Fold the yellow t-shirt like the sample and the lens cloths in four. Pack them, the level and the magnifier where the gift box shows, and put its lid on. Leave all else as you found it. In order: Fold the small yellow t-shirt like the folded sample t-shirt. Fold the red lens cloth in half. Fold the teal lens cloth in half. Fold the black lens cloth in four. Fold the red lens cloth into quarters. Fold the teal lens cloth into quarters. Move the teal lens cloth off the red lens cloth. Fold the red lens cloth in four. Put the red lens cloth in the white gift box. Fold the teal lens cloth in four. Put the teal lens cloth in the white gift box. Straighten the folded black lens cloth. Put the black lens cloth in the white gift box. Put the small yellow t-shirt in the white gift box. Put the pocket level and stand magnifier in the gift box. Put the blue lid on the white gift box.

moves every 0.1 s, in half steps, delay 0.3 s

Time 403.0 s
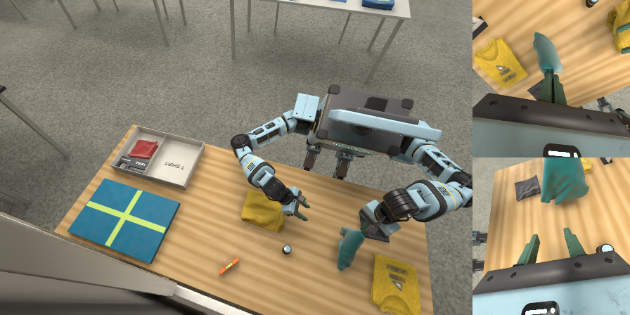C557 R573748338571567476469499405049e502735418 L615719315490599491458504591002e691687340

L496468508494524502500
L496468508494526502500
L496466508494526500500
L496466508494526500500e495480510
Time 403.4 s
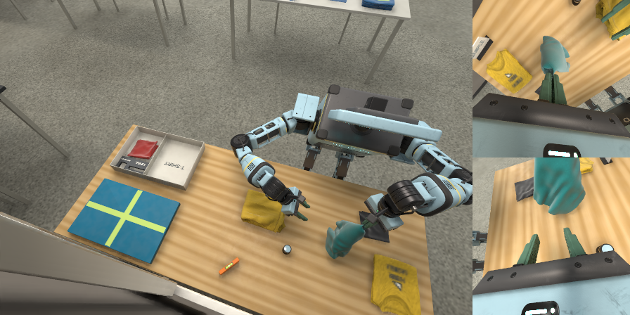C557 R573748338571567476469499405049e502735418 L614713316489599489474507596002e690685341

L496466508494526500500
L496466508494524500500
L496468508494524500500
L496468508496526499500
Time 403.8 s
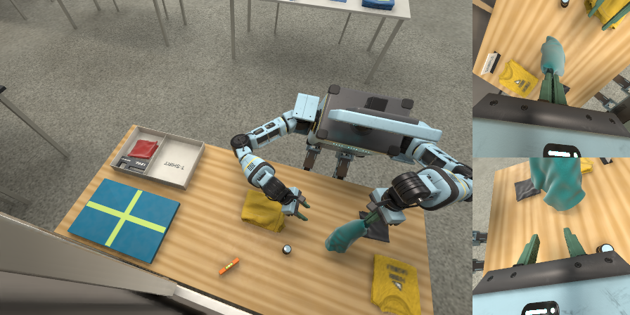C557 R573748338571567476469499405049e502735418 L613704318486598487496513599002e689681343

L496466508496526499500
L494466508494526502500
L494468508494524502500
L497474505496520499500
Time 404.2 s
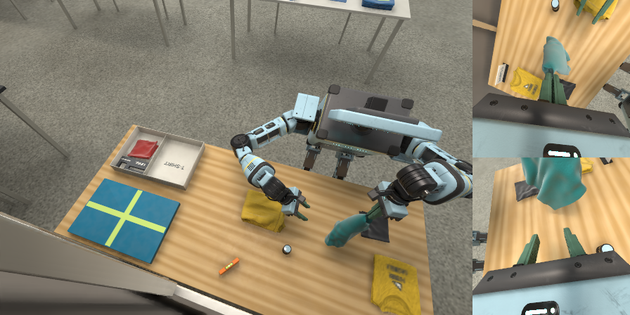C557 R573748338571567476469499405049e502735418 L612697320483598486515517597002e688679344

L497482503496514499500
L499492503
L501498502500502500500
hold
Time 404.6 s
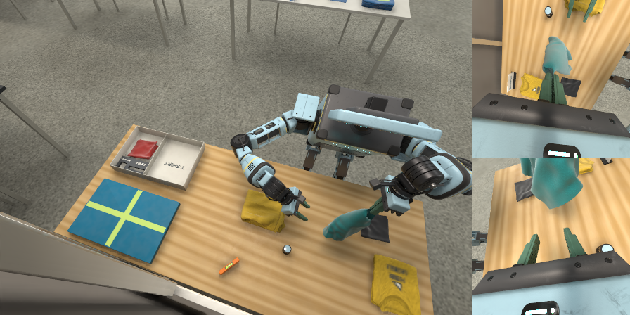C557 R573748338571567476469499405049e502735418 L611691321481597485530520593002e686677346

hold
hold
hold
hold
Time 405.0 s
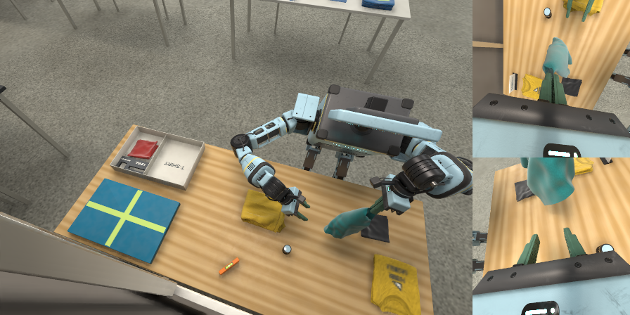C557 R573748338571567476469499405049e502735418 L611691322481597485530520593002e686677346

hold
hold
hold
hold
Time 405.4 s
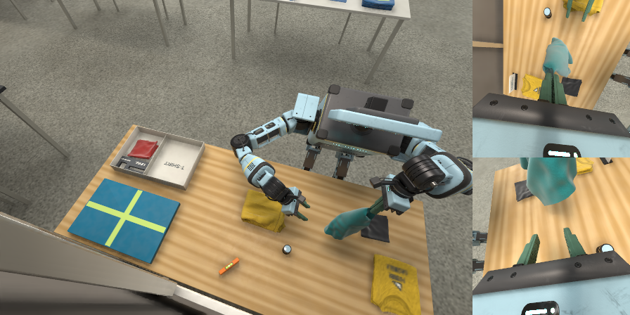C557 R573748338571567476469499405049e502735418 L611691322481597485530520593002e686677346

hold
hold
hold
hold
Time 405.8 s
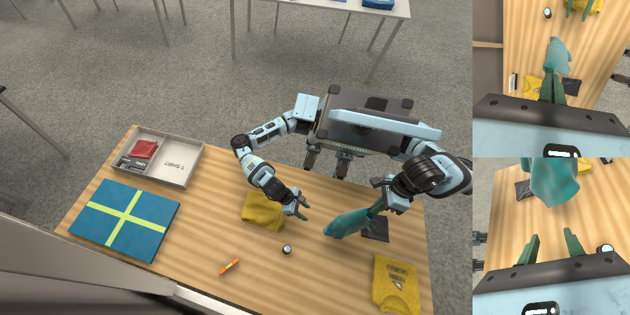C557 R573748338571567476469499405049e502735418 L611691322481597485530520593002e686677346

hold
L500500500498506501500
L500500500497512499500
L500498500497518497500
L500498500494524495500e499496503
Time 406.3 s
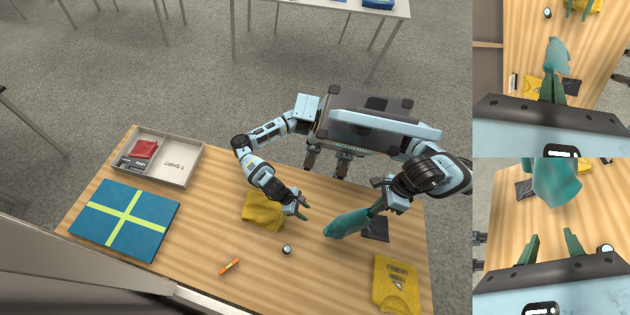C557 R573748338571567476469499405049e502735418 L611691322481597485530520593002e686677346

L499500503494526495500
L501500502495526497500
L501500502495526497500
L500500500494526495500
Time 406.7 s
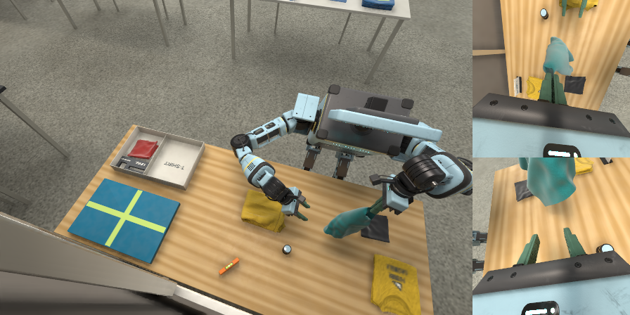C557 R573748338571567476469499405049e502735418 L611691322481597485543522588002e686677346

L500500500494526495500
L501500502495526497500
L501500502495526497500
L501500502494526495500
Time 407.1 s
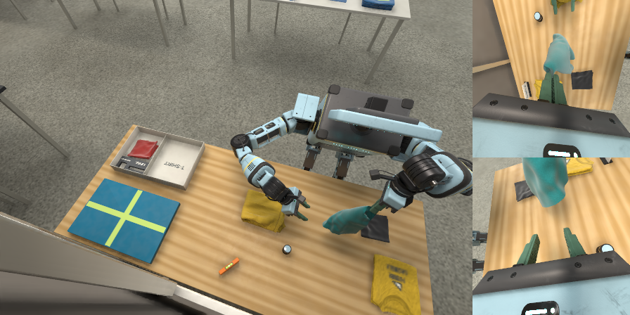C557 R573748338571567476469499405049e502735418 L611691322480597485560524576002e686678345

L501500502494526495500e501496502
L501500502494526495500
L501498502495524497500
L500500500497526497500
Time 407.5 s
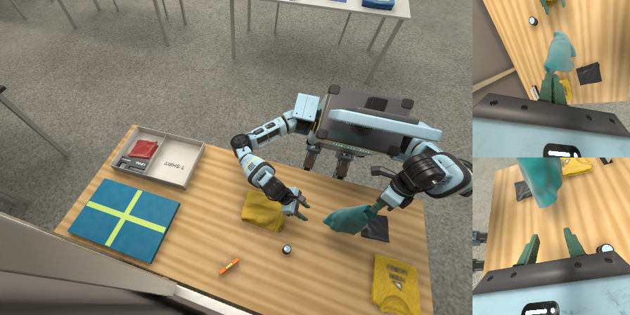C557 R573748338571567476469499405049e502735418 L611691322480597485574525562002e686679345

L500500500496526495500
L501500502494526495500
L501500502494526495500
L500500500494526495500
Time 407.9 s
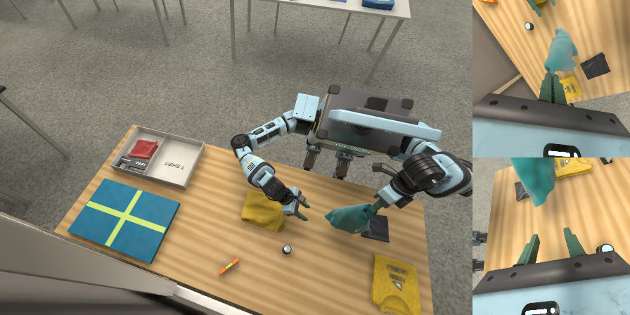C557 R573748338571567476469499405049e502735418 L611691323480597485586525545002e687679345

L500500500495524497500
L501500502495524497500
L501500502494526495500
L501500502494526495500e501496502
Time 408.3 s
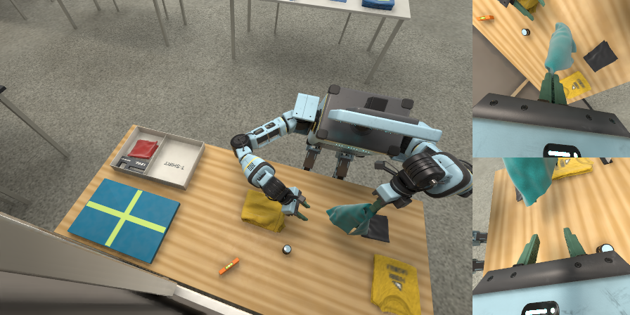C557 R573748338571567476469499405049e502735418 L611691323480597485594523526002e686679344

L499500503494526495500
L501500502495526497500
L500500500497526497500
L500500500496526495500
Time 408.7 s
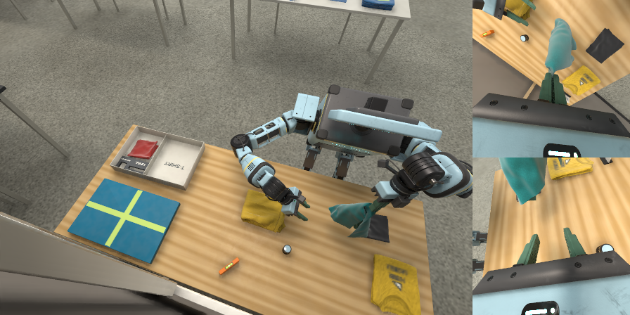C557 R573748338571567476469499405049e502735418 L612691323480597484598521507002e686680344

L501500502494526495500
L501500502494526495500
L500500500494526495500
L500500500494526495500
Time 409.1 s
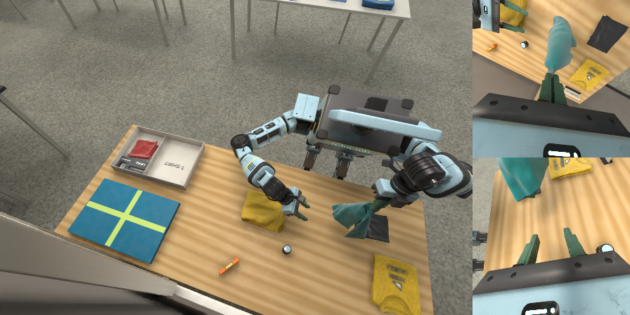C557 R573748338571567476469499405049e502735418 L612691323480597485597518487002e686680344

L501500502495526497500
L501500502495526497500e506498500
L501500502494524495500
L501498502496524495500
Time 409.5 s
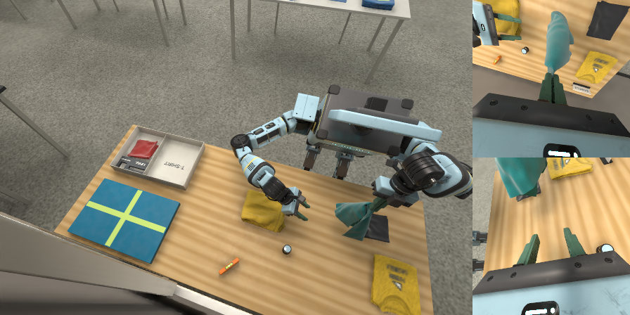C557 R573748338571567476469499405049e502735418 L612691324480597485592513464002e686681343

L500500500497520497500
L500500500497514499500
L500500500497508499500
hold
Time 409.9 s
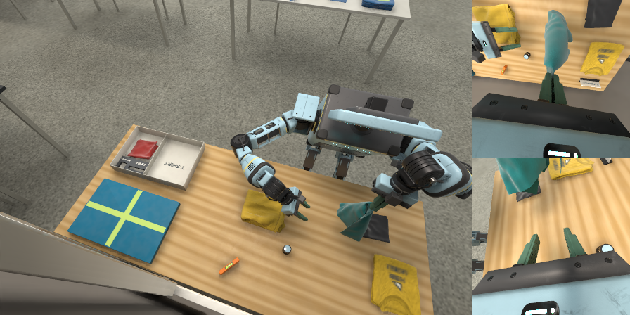C557 R573748338571567476469499405049e502735418 L612691324480597485586509449002e686681344

hold
hold
hold
hold
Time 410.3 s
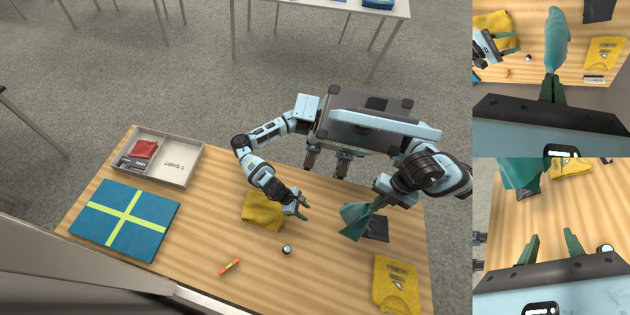C557 R573748338571567476469499405049e502735418 L612691324480597484582507443002e686681344

hold
hold
hold
hold
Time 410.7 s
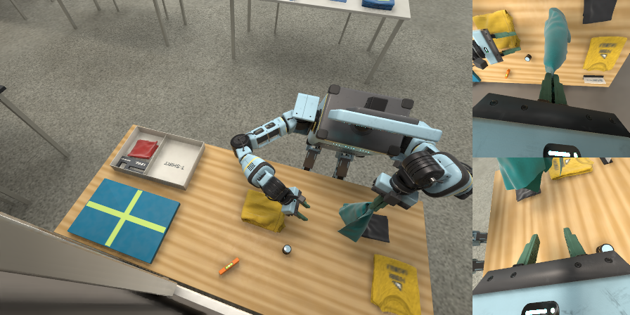C557 R573748338571567476469499405049e502735418 L612691324480597484582507443002e686681344

hold
hold
hold
hold
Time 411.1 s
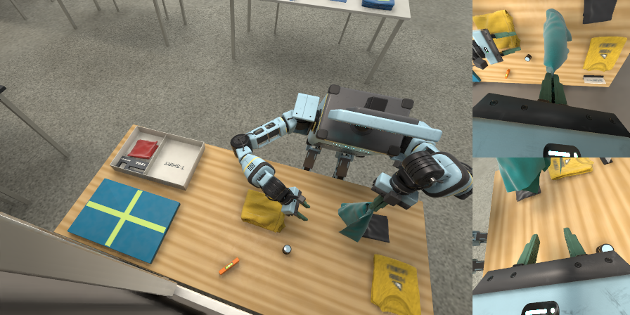C557 R573748338571567476469499405049e502735418 L612691324480597484582507443002e686681344

hold
hold
hold
hold
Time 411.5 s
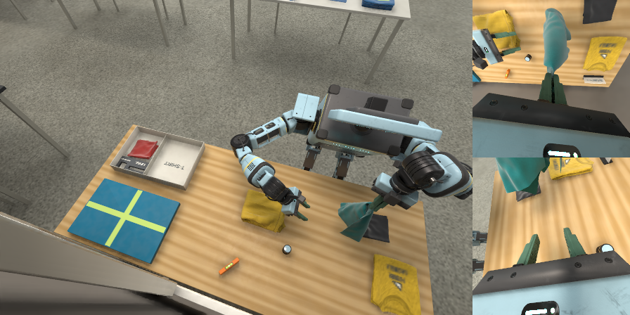C557 R573748338571567476469499405049e502735418 L612691324480597484582507443002e686681344

hold
hold
hold
hold
